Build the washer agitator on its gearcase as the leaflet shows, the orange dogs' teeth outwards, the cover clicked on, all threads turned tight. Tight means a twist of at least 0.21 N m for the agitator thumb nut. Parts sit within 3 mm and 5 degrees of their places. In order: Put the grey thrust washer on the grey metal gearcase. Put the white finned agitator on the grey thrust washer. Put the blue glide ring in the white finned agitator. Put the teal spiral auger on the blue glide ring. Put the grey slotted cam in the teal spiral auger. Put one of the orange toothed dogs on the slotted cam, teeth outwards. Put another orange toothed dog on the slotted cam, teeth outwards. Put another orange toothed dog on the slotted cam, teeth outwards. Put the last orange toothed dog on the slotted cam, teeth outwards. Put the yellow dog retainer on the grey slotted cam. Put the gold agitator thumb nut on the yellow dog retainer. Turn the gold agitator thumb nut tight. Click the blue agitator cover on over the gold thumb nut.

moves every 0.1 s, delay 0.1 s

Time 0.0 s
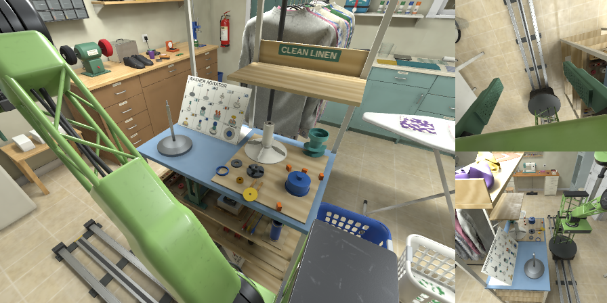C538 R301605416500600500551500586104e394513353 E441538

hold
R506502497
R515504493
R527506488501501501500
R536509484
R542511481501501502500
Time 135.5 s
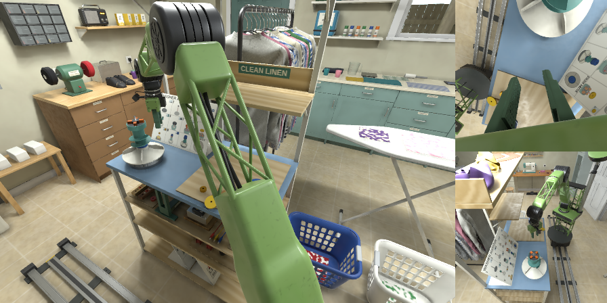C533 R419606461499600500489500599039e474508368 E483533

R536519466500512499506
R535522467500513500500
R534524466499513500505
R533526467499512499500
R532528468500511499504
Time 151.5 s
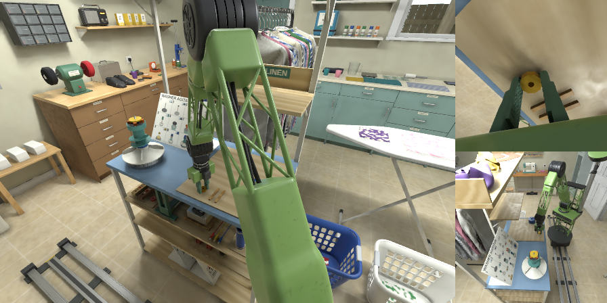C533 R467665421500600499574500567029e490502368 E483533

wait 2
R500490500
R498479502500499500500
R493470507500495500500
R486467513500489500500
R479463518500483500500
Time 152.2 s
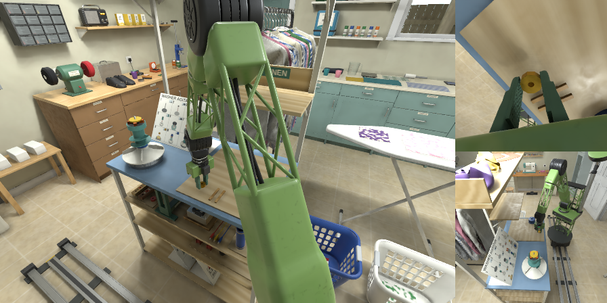C533 R466657422500600499572500570029e492498363 E483533

R474462521500479500500
R472463523500476500500
R472464522500475500500
R470465522500474500500
R469465521500472501500
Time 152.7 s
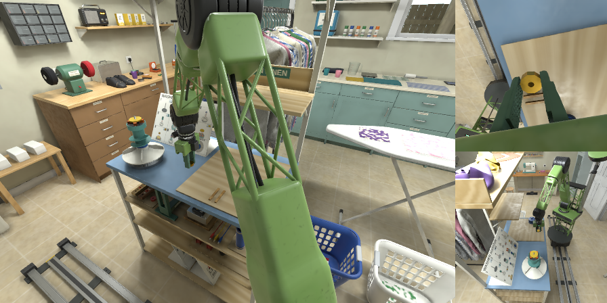C533 R450635435501600499533501594029e488496357 E483533

R469467520500472501500
R469469519500472500500
R469472518500471500500
R469474517500471500500
R468475515500472501500
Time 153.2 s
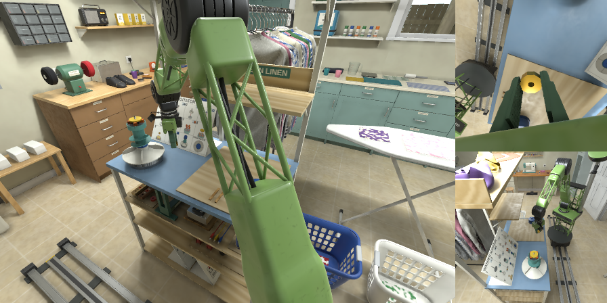C533 R435618445501600499484501599029e483498358 E483533

R466476514500472501500
R465477515501471500500
R464480515501471500500
R465483515500472500500
R468485517500472501500
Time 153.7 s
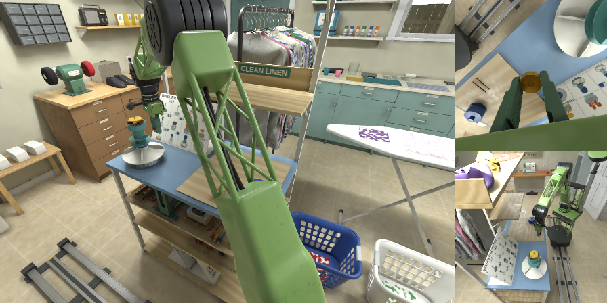C533 R416605453501600500434501575029e474503361 E483533

R468489520500472501500
R468491523500473500500
R466494528500474500500
R464497533500476501500
R466500536500478501500
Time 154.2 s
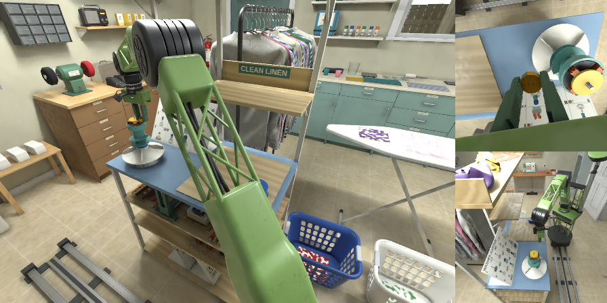C533 R398599465501600499405501532029e462517371 E483533

R470503536501480500500
R475505532501483500500
R481506527500487500500
R489505518500493500500
R496503508
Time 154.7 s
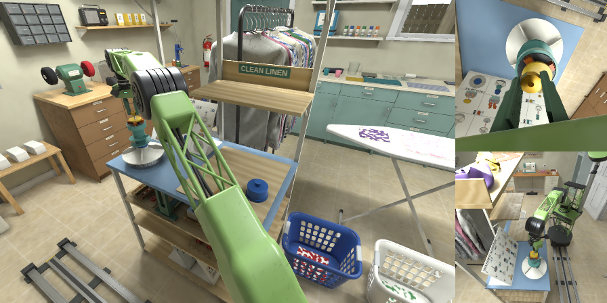C533 R382600483501600500400501497029e448544389 E483533

R500499502
R500500501500500501500
hold
R500499500500500500500
hold
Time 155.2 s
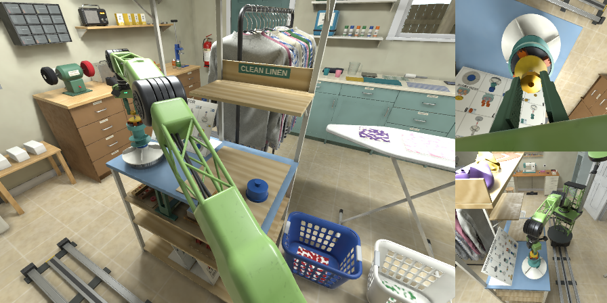C533 R381601485500600500400500495029e447548391 E483533

hold
R501501499
R501502499
R500503500
R500505500
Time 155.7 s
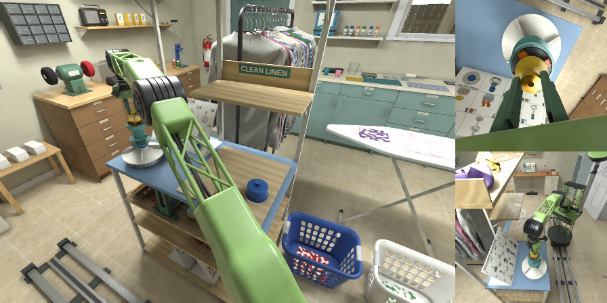C533 R381601485500600500400500495029e447547391 E483533

R500506500
R500505500
R500505500
R500505500
R500505500
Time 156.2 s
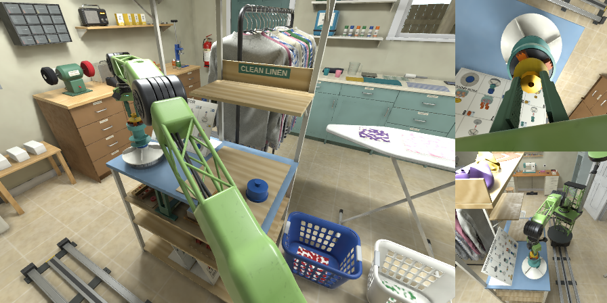C533 R381604485500600500400500495029e447547390 E483533

hold
R500500500
R500500501
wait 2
R500500500
hold
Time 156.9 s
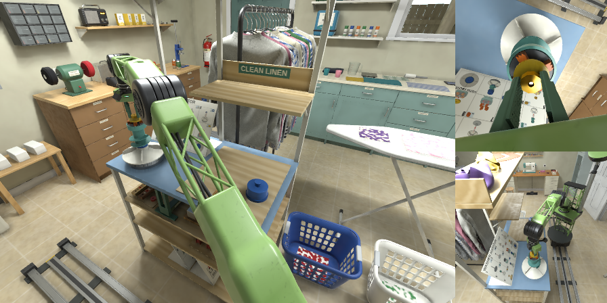C533 R381605485500600500400500495029e448547390 E483533

R500500500500504500500
R500500501500519500500
R500500501500534500500
R500500501501540500500
R500500501501541500500
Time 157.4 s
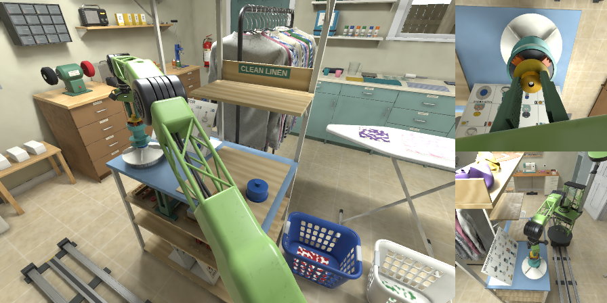C533 R381605485500600500404500530029e448547390 E483533

R500500501500541500500
R500500501500540500500
R500500501501540500500
R500500501501541500500
R500500501500541500500
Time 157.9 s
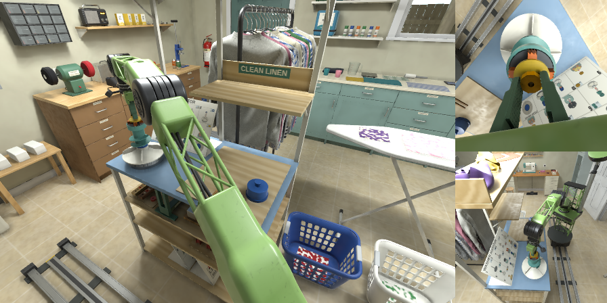C533 R381605485500600500453500588029e448547390 E483533

R500500501500541500500
R500500501501541499500
R500500501501540499500
R500500501500540500500
R500500501500541500500
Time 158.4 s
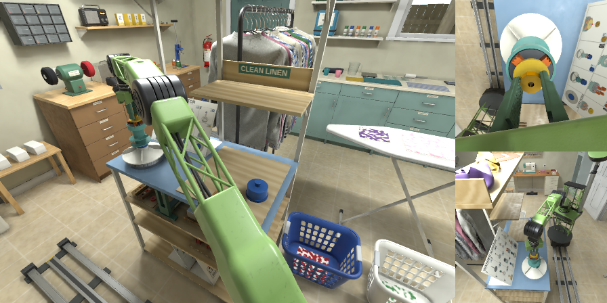C533 R381605485500600500529500596029e448547390 E483533

R500500501501541500500
R500500501501541500500
R500500501500541500500
R500500501500540500500
R500500501501540499500
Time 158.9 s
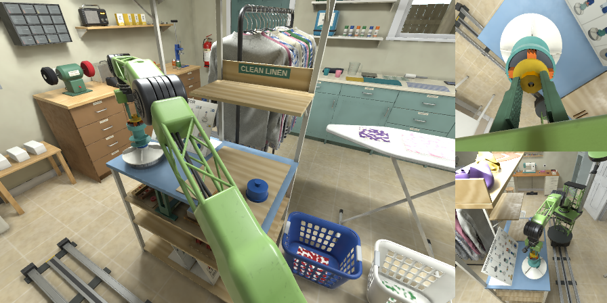C533 R381605485500600500588500547029e448547390 E483533

R500500501501541499500
R500500501500541500500
R500500501500540500500
R500500501501540499500
R500500501501541499500
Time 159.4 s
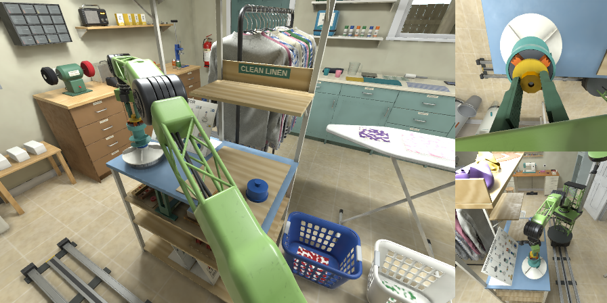C533 R381605485500600500596500472029e448547390 E483533

R500500501500541500500
R500500501500541500500
R500500501500540499500
R500500501500540499500
R500500501500541500500
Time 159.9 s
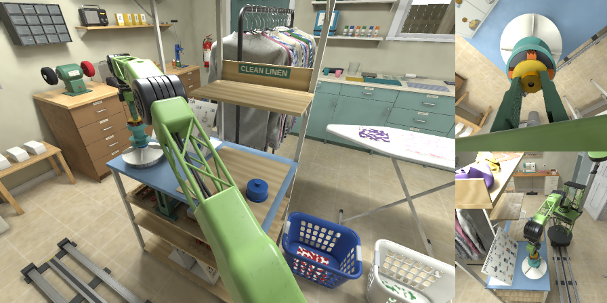C533 R381605485500600500541500409029e448547390 E483533

R500500501500541500500
R500500501500540499500
R500500501500540499500
R500500501500541500500
R500500501500541500500
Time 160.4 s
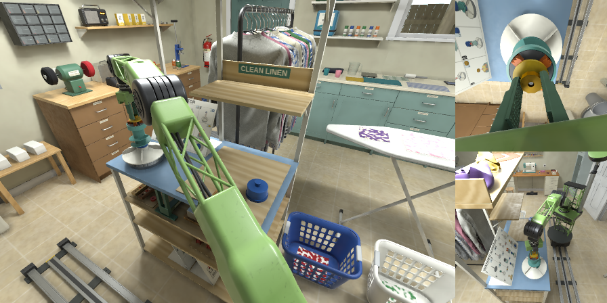C533 R381605485500600500472500404029e448547390 E483533

R500500501500537500500
R500500501500521500500
R500500501500507500510
hold
hold
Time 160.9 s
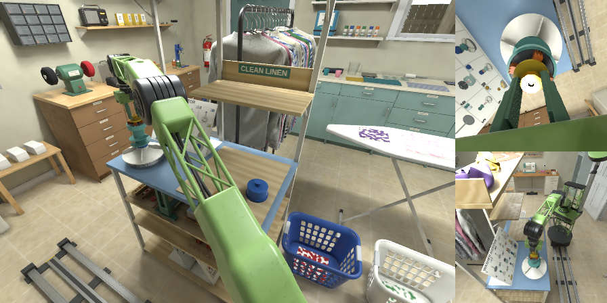C533 R381605485500600500434500425035e448547390 E483533

hold
R500500499500495500500
R500500500500481500500
R500500500500467500500
R500500500500462500500
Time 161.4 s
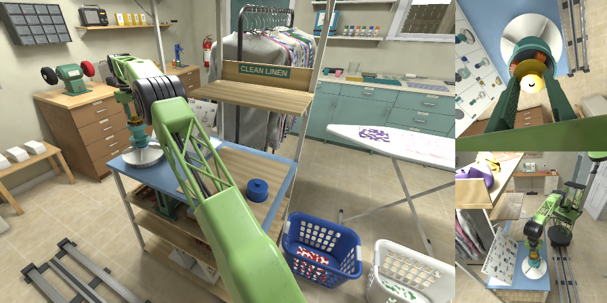C533 R381605485500600500450500413039e448547390 E483533

R500500500500461500500
R500500500500461500500
R500500500500461500500
R500499499500461500500
R500500500500461500500
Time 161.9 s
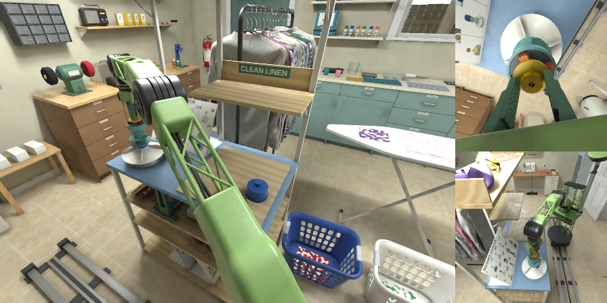C533 R381605485500600500523500403039e448547390 E483533

R500500500500461500500
R500500500500461500500
R500500500500461500500
R500500500500461500500
R500500500500461500500
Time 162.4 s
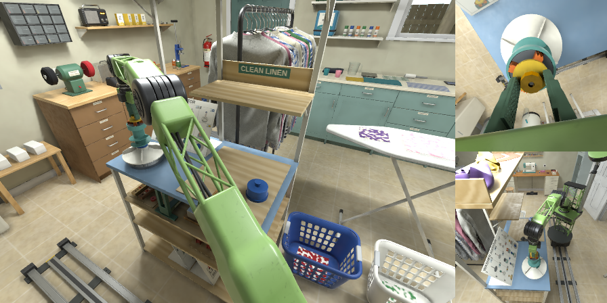C533 R381605485500600500584500445039e448547390 E483533

R500499500500461500500
R500500500499461500500
R500500500499461500500
R500500500500461500500
R500500500500461500500
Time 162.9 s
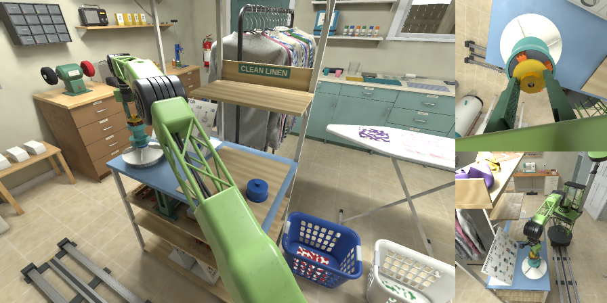C533 R381605485500600500598500517039e448547390 E483533

R500500500500461500500
R500501500500461500500
R500499499500461500500
R500499500500461500500
R500500500500461500500
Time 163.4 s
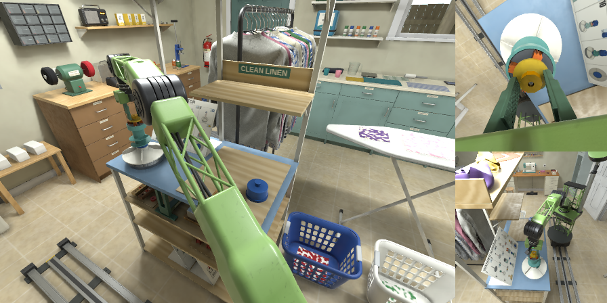C533 R381605485500600500560500580039e448547390 E483533

R500500500500461500500
R500500500500461500500
R500500500500461500500
R500500500500461500500
R500500500500461500500
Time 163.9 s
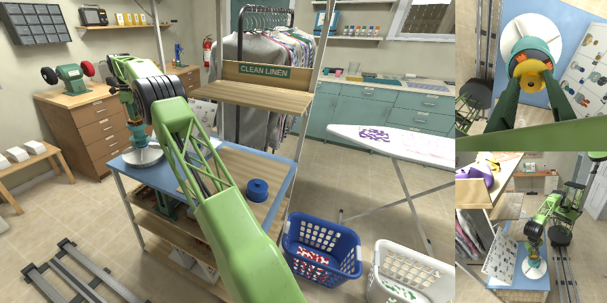C533 R381605485500600500489500599039e448547390 E483533

R500500500500461500500
R500500500500461500500
R500500500500461500500
R500500500500461500500
R500500500500461500500
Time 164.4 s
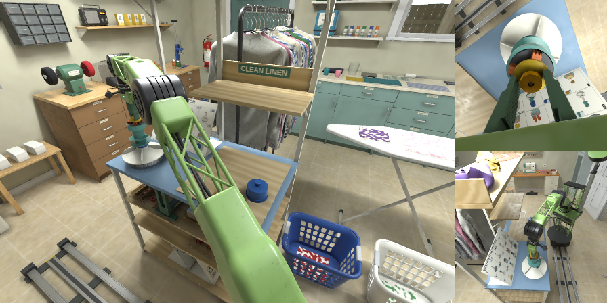C533 R381605485500600500424500564039e448547390 E483533

R500500500500461500500
R500500500500461500500
R500500500500462500461
R500500500500473500500
R500500500500489500500
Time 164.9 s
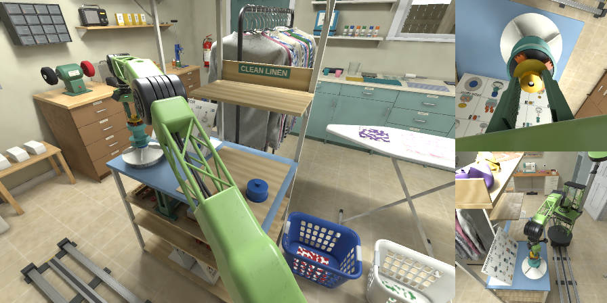C533 R381605485500600500400500498031e448546390 E483533

hold
R500500500500500500500
hold
hold
R500500500500517500500
R500500500500534500500
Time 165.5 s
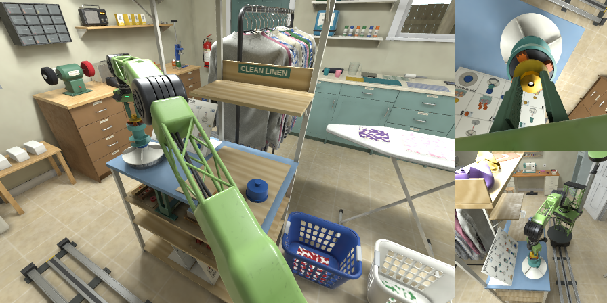C533 R381605485500600500400500496029e448546390 E483533

R500500500500539500500
R500500500500539500500
R500500500500539500500
R500500500500539500500
R500500500500539500500
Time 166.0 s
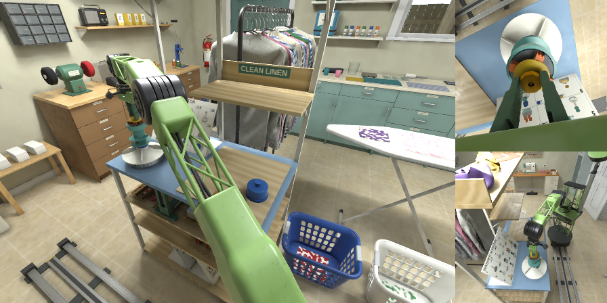C533 R381605485500600500424500565029e448547390 E483533

R500500500500539500500
R500500500500539500500
R500500500500539500500
R500500500500539500500
R500500500500539500500
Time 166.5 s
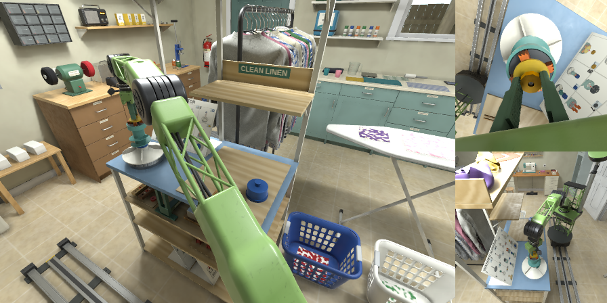C533 R381605485500600500497500600029e448547390 E483533

R500500500500539500500
R500500500500539500500
R500500500500539500500
R500500500500540499500
R500500500500540499500
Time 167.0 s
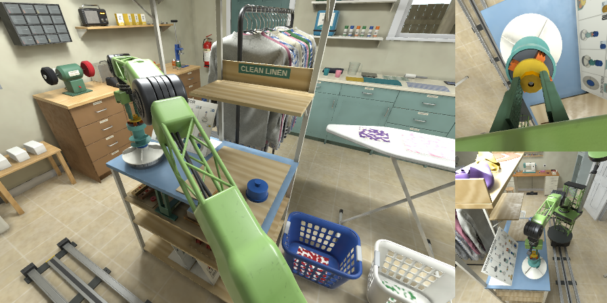C533 R381605485500600500560500580029e448547390 E483533

R500500500501539500500
R500500500501539500500
R500500500500539499500
R500500500500539499500
R500500500500539500500
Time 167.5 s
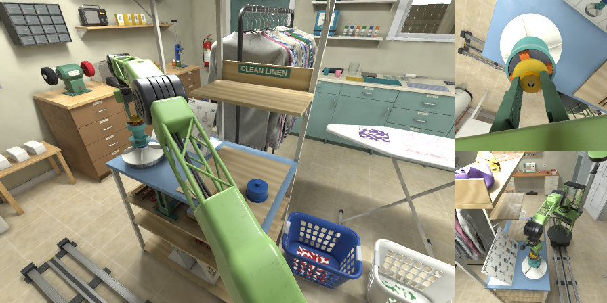C533 R381605484500600500599500516029e448547390 E483533

R500500500500539500500
R500500500500539499500
R500500500500539499500
R500500500500539499500
R500500500500539499500
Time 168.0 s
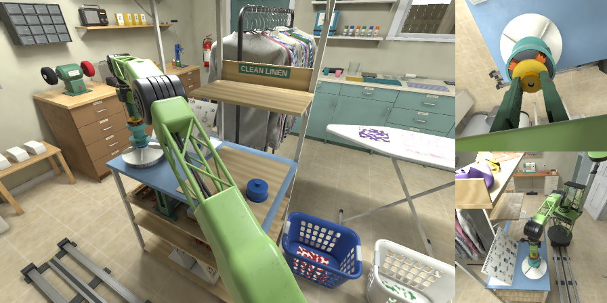C533 R381605485500600500583500444029e448547390 E483533

R500500500500539499500
R500500500500539499500
R500500500500539499500
R500500500500539499500
R500500500500539500500
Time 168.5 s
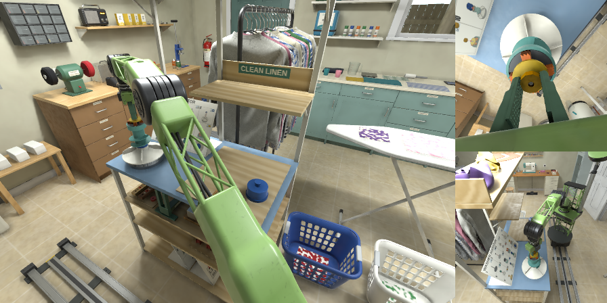C533 R381605485500600500523500403029e448547390 E483533

R500500500500540500500
R500500500500540499500
R500500500500539500500
R500500500500539500500
R500500500500529499500
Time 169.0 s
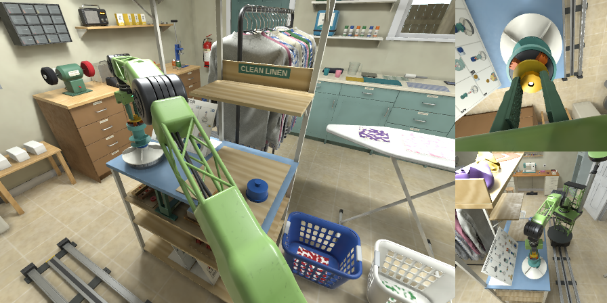C533 R381605485500600500449500414029e448546390 E483533

R500500500500512500510
hold
hold
hold
hold
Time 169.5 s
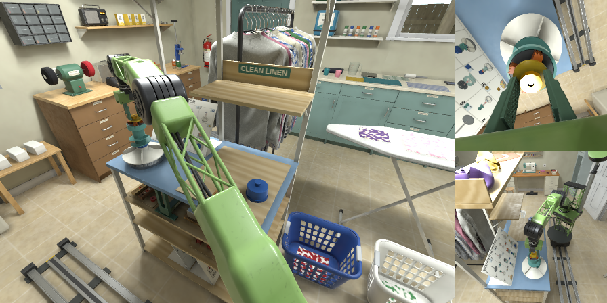C533 R381605485500600500434500424039e448546390 E483533

R500500500500490500500
R500500500500473500500
R500500500500463500500
R500500500500461500500
R500500500500461500500
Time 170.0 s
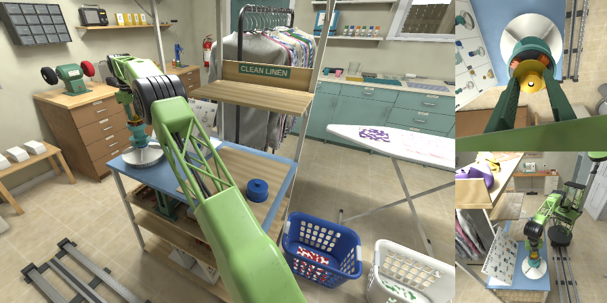C533 R381605485500600500471500404039e448547390 E483533

R500500500500461500500
R500500500500461500500
R500500500500461500500
R500500500500461500500
R500500500500461500500
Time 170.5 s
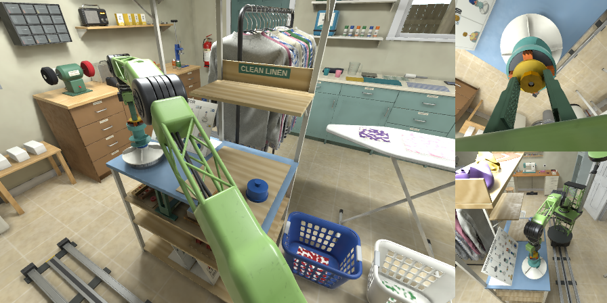C533 R381605485500600500545500410039e448546390 E483533

R500500500500461500500
R500500500500461500500
R500500500500461499500
R500500500500461499500
R500500500499461500500
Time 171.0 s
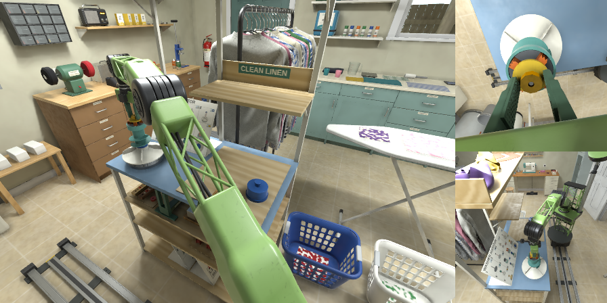C533 R381605485501600500594500465039e448546390 E483533

R501499500499461500500
R500500500500461500500
R499500500500461500500
R500500500500461500500
R500501500500461500500
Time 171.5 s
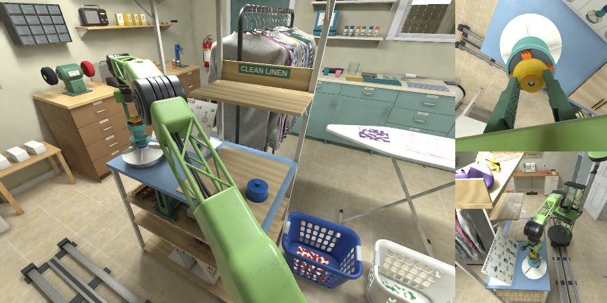C533 R381605485501600500592499539039e447547390 E483533

R500499500500461500500
R500500500500461500500
R500501500500461500500
R500499500500461500500
R500500500499461500500
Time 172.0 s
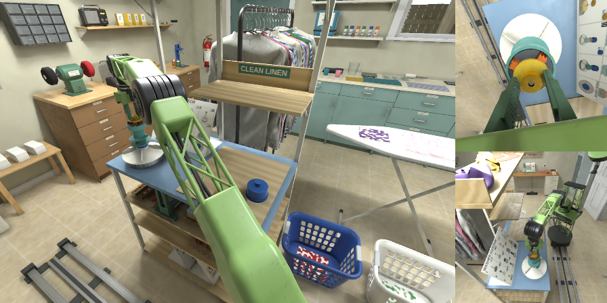C533 R381605485500600500533499594039e448546390 E483533

R500500500499461500500
R500500500500461500500
R500500500500461500500
R500500500500461500500
R500500500500461500500
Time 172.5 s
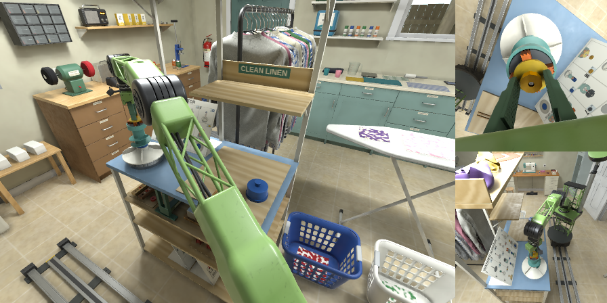C533 R381605485500600500466500594039e447547390 E483533

R500500500500461500500
R500500500500461500500
R500500500500461500500
R500500500500461500500
R500500500500461500500
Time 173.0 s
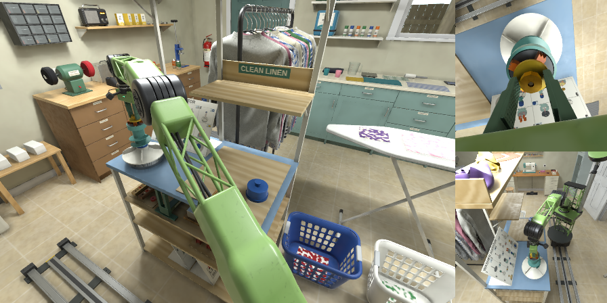C533 R381605485500600500411500546039e447547390 E483533

R500500500500461500500
R500499500500466500461
R500500500500481500500
hold
hold
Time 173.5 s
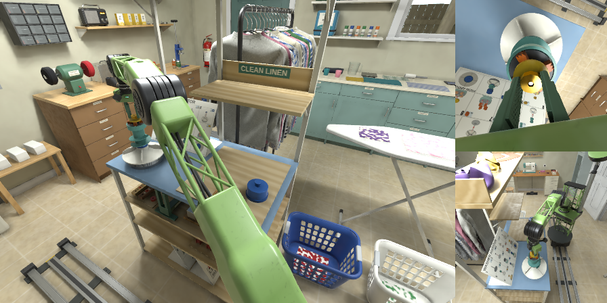C533 R381605485500600500400501493029e447547390 E483533

hold
hold
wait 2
R500500500500517500500
R500500500500534500500
R500500500500539500500
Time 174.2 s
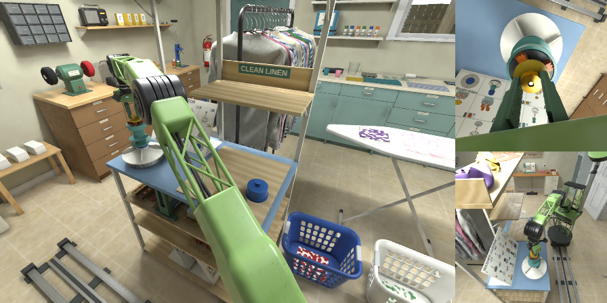C533 R381605485501600500400501503029e448547390 E483533

R500500500500539500500
R500500500500539500500
R500500500500539500500
R500500500500539500500
R500500500500539500500
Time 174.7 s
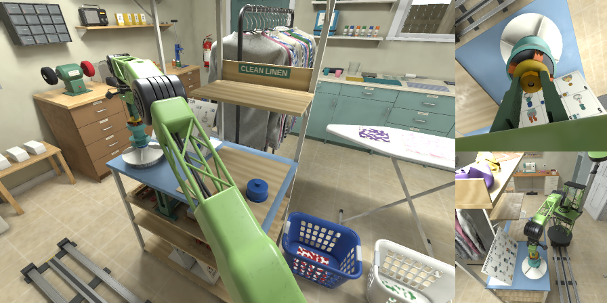C533 R381605485500600500429500571029e448547390 E483533

R500500500501539500500
R500500500501539500500
R500500500501539500500
R500500500501539500500
R500500500501539500500
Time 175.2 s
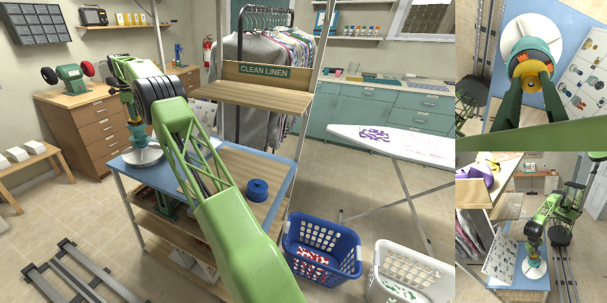C533 R381605484500600500497500600029e448547390 E483533

R500500500501539500500
R500500500501539499500
R500500500501539499500
R500500500501539500500
R500500500501539500500
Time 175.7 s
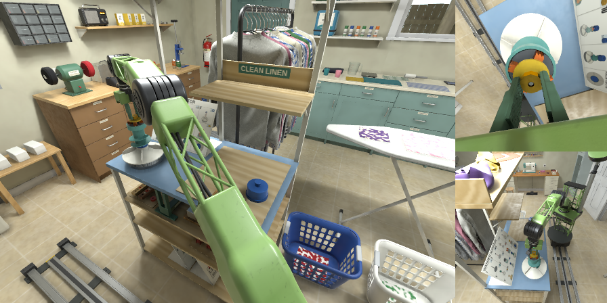C533 R381605484500600500566500575029e448547390 E483533

R500500500500539499500
R500500500500539499500
R500500500500539499500
R500500500500540499500
R500500500500540499500
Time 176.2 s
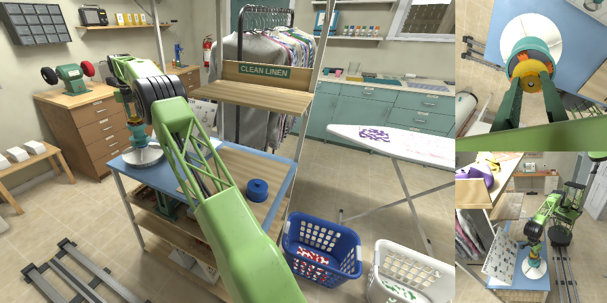C533 R381605485500600500600500509029e448547390 E483533

R500500500500539499500
R500500500500539499500
R500500500500539499500
R500500500500539499500
R500500500500539499500
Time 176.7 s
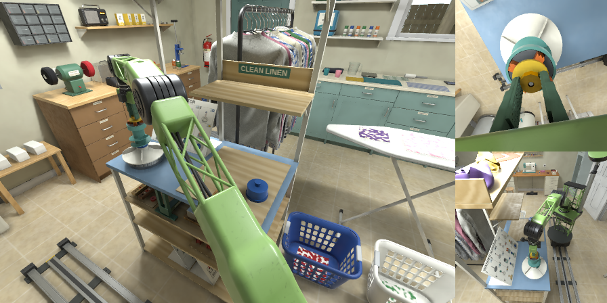C533 R381605485500600500579500438029e448546390 E483533

R500500500500539499500
R500500500500539499500
R500500500500539499500
R500500500500539499500
R500500500500539499500
